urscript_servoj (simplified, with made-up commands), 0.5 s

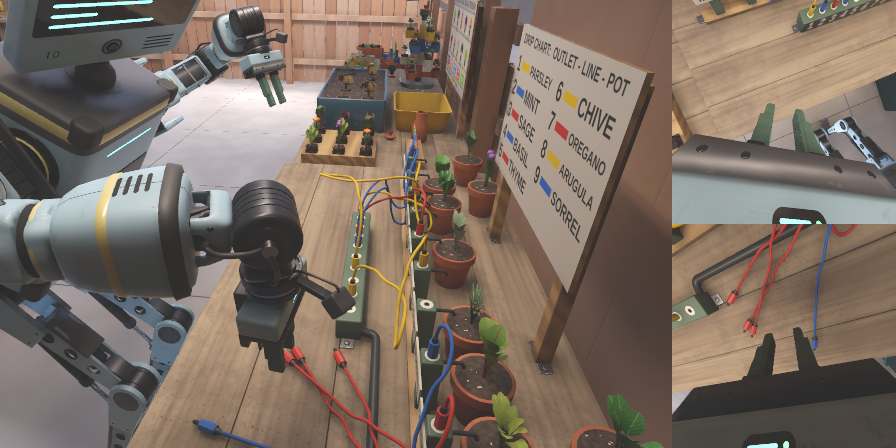R joints 145 54 -114 76 110 -87 25, 580 -412 938, 0 12 -99, -12 -99 -12, 27. L joints 148 84 -80 128 108 -90 15, 404 339 1066, 38 -25 -89, -55 -83 -1, 27. Torso joints 340. Base. Camera 690 -810 1370, -9 86 -50, 99 11 2
right: servoj([2.5242, 0.9508, -1.9831, 1.3245, 1.9229, -1.5098, 0.4413])
right: rq_move(193)
left: servoj([2.5885, 1.4672, -1.4005, 2.2310, 1.8915, -1.5698, 0.2570])
left: rq_move(193)
set_torso([0.340])
set_base([0.000, 0.000, 0.0000])

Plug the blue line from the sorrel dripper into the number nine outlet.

right: servoj([2.2760, 0.7590, -2.0364, 0.8680, 2.0926, -1.9394, 0.2763])
